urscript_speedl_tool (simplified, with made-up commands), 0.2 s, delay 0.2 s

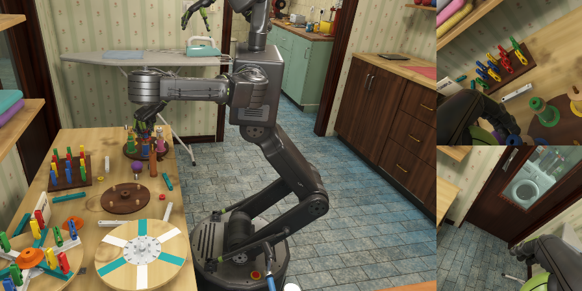R -92 231 1549, 0 100 0, -100 0 6, 96, tips 15 -12 123, 21 106 124, 4 106 125, -13 107 122, -28 104 102. L -248 548 1055, -1 100 0, 87 0 49, 13, tips 15 -32 124, 24 -60 126, 6 -62 125, -10 -42 58, -22 -41 52. Base. Camera 1437, 3 49 87, 100 -5 0

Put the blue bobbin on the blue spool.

right: speedl(in_tool([0.000, 0.000, 0.000, 0.00, 0.00, 0.00]), a=5)
right: rq_move(0)
right: set_thumb([0.000, 0.000, 0.000])
right: set_index([0.000, 0.000, 0.000])
right: set_middle([0.000, 0.000, 0.000])
right: set_ring([0.000, 0.000, 0.000])
right: set_little([0.000, 0.000, 0.000])
left: speedl(in_tool([0.002, -0.004, 0.043, 0.00, 0.00, 0.00]), a=5)
left: rq_move(255)
left: set_thumb([-0.002, 0.005, 0.002])
left: set_index([0.000, 0.000, 0.000])
left: set_middle([0.000, 0.000, 0.000])
left: set_ring([0.003, 0.001, 0.007])
left: set_little([-0.002, 0.005, 0.005])
set_base([0.000, 0.000, 0.00])
